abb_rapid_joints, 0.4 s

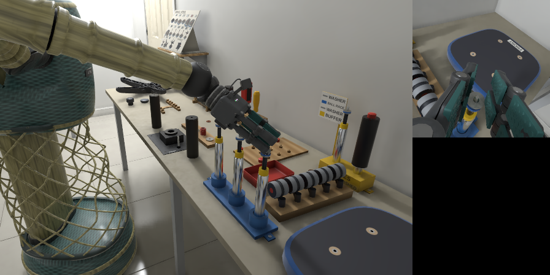R joints 128 61 36 107 37 50 94, 863 -509 271, 78 -30 -55, -36 -93 0, 23. Torso joints 601. Base. Camera 755 -1142 561, -6 91 -42, 100 6 0
MoveAbsJ [128.3,60.9,35.6,107.2,37.2,49.8,93.7], vmax, fine, tool0;
g_MoveTo 22.8;
Set_torso [600.7];
Set_base [0.0,0.0,0.0];

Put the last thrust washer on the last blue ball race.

MoveAbsJ [127.8,60.9,35.6,107.2,36.6,49.7,94.2], vmax, fine, tool0;
g_MoveTo 21.0;
